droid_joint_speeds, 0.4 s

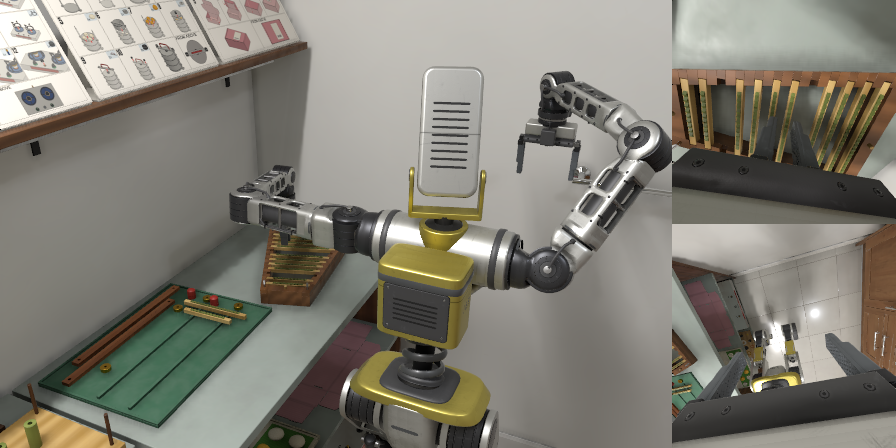R joints 153 29 -121 88 -38 99 -132, 376 -148 433, 0 0 -100, 0 -100 0, 110. L joints 94 90 -99 82 91 -85 -83, 352 582 107, 0 0 -100, 96 27 0, 21. Torso joints 390. Base. Camera -1123 -326 960, 81 40 -42, 44 -90 -1

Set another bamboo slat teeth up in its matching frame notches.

[-0.02, -0.01, 0.00, -0.02, -0.01, 0.00, -0.01, 0.00, 0.00, -0.02, -0.01, -0.02, 0.00, 0.00, 0.00, 0.81, 0.000, -0.208, 0.000, -0.004]
